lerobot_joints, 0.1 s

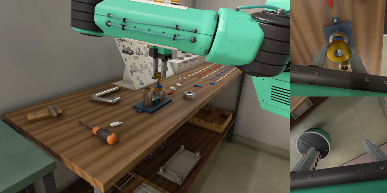R joints 1 114 14 103 117 -98 18, 442 -520 326, 0 0 -100, 0 -100 0, 110. L joints 104 49 -101 114 -82 85 155, 526 212 136, 1 0 -100, -100 -2 -1, 50. Torso joints 598. Base. Camera -168 676 351, 81 -46 -36, -49 -87 1
{"right_j1.pos": 1.3, "right_j2.pos": 113.8, "right_j3.pos": 14.0, "right_j4.pos": 103.2, "right_j5.pos": 117.0, "right_j6.pos": -98.2, "right_j7.pos": 17.9, "right_grip.pos": 100, "left_j1.pos": 103.7, "left_j2.pos": 48.6, "left_j3.pos": -101.0, "left_j4.pos": 114.0, "left_j5.pos": -82.4, "left_j6.pos": 85.3, "left_j7.pos": 155.4, "left_grip.pos": 45, "t1.pos": 597.8, "forward.pos": 0.0, "left.pos": 0.0, "turn_left.pos": 0.0}

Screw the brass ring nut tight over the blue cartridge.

{"right_j1.pos": 1.3, "right_j2.pos": 113.8, "right_j3.pos": 14.0, "right_j4.pos": 103.2, "right_j5.pos": 117.0, "right_j6.pos": -98.2, "right_j7.pos": 17.9, "right_grip.pos": 100, "left_j1.pos": 103.1, "left_j2.pos": 48.6, "left_j3.pos": -101.5, "left_j4.pos": 114.2, "left_j5.pos": -83.4, "left_j6.pos": 84.8, "left_j7.pos": 155.7, "left_grip.pos": 37, "t1.pos": 597.8, "forward.pos": 0.0, "left.pos": 0.0, "turn_left.pos": 0.0}
